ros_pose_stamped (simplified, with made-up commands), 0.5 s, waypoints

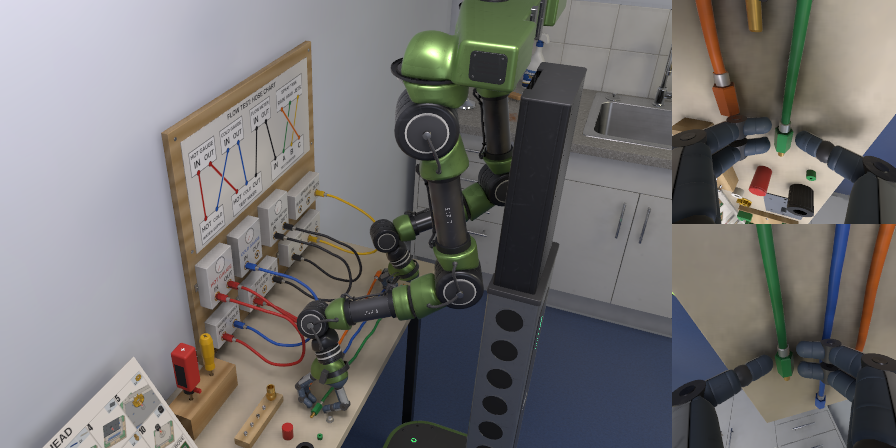R 235 -152 854, 16 -27 -95, 98 -4 17, 22, tips 0 -19 128, 12 20 130, -12 20 130. L 260 352 854, 18 25 -95, -98 5 -17, 23, tips 0 20 128, 12 -20 130, -12 -20 131. Base. Camera -260 1354 2106, 36 -76 -54, -91 -42 -1
right_pose: {position: {x: 0.2354, y: -0.1522, z: 0.8538}, orientation: {x: 0.722, y: 0.674, z: -0.034, w: 0.153}}
right_gripper: {position: 0.0224}
right_thumb: {thumb_x: 0.0000, thumb_y: -0.0192, thumb_z: 0.1280}
right_index: {index_x: 0.0115, index_y: 0.0202, index_z: 0.1304}
right_middle: {middle_x: -0.0115, middle_y: 0.0203, middle_z: 0.1303}
left_pose: {position: {x: 0.2601, y: 0.3522, z: 0.8539}, orientation: {x: -0.690, y: 0.706, z: 0.027, w: 0.153}}
left_gripper: {position: 0.0228}
left_thumb: {thumb_x: 0.0000, thumb_y: 0.0196, thumb_z: 0.1281}
left_index: {index_x: 0.0115, index_y: -0.0202, index_z: 0.1302}
left_middle: {middle_x: -0.0115, middle_y: -0.0204, middle_z: 0.1306}
base: {forward: 0.0000, left: 0.0000, turn_left: 0.000}

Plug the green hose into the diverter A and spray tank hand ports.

right_pose: {position: {x: 0.2354, y: -0.1522, z: 0.8497}, orientation: {x: 0.722, y: 0.674, z: -0.033, w: 0.154}}
right_gripper: {position: 0.0149}
right_thumb: {thumb_x: 0.0000, thumb_y: -0.0164, thumb_z: 0.1300}
right_index: {index_x: 0.0115, index_y: 0.0152, index_z: 0.1304}
right_middle: {middle_x: -0.0115, middle_y: 0.0153, middle_z: 0.1303}
left_pose: {position: {x: 0.2599, y: 0.3523, z: 0.8499}, orientation: {x: -0.691, y: 0.706, z: 0.026, w: 0.153}}
left_gripper: {position: 0.0151}
left_thumb: {thumb_x: 0.0000, thumb_y: 0.0166, thumb_z: 0.1301}
left_index: {index_x: 0.0115, index_y: -0.0152, index_z: 0.1302}
left_middle: {middle_x: -0.0115, middle_y: -0.0154, middle_z: 0.1306}
